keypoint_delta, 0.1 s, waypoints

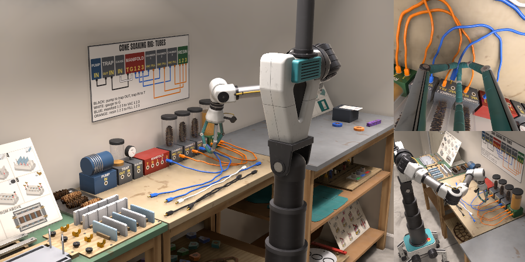R 59 722 2295, -11 98 14, -76 0 -65, 0, tips 0 -10 198, 3 -1 200, -3 1 200. Base. Camera 1634, 0 26 96, 100 0 0

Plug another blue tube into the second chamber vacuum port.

R456523521502500514485500482t500512496i478490490m521489490 B500500500
